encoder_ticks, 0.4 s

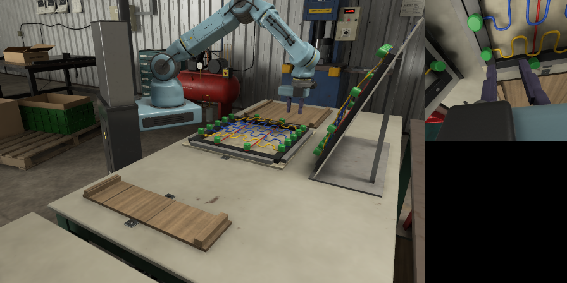R joints 35 51 -33 86 16 62 54, 404 -477 96, 0 0 -100, -51 86 0, 32. Torso joints 545. Base. Camera -365 -1263 375, 43 83 -36, 89 -46 0
2442,2631,1669,3022,2228,2752,2668,32,545,0,0,2048

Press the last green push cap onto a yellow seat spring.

2410,2513,1655,3157,2192,2723,2672,32,544,0,0,2048
